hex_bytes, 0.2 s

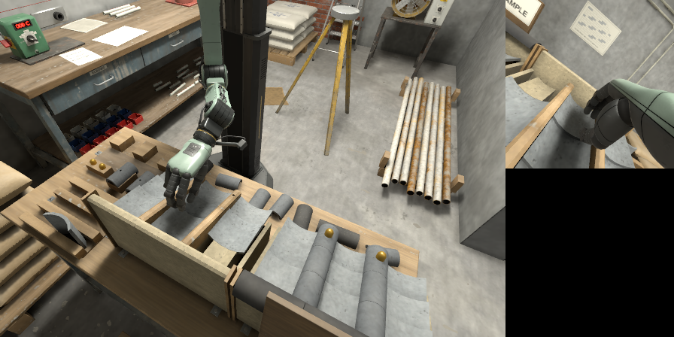R -165 590 439, -22 88 -42, -41 -48 -78, 31, tips 20 32 148, 30 81 150, 8 82 149, -13 48 78. Base. Camera 788, 2 72 69, 100 -3 0

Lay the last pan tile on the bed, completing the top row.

60D82B7328AE805811BE280180F80380080080080080080080080280F800800800
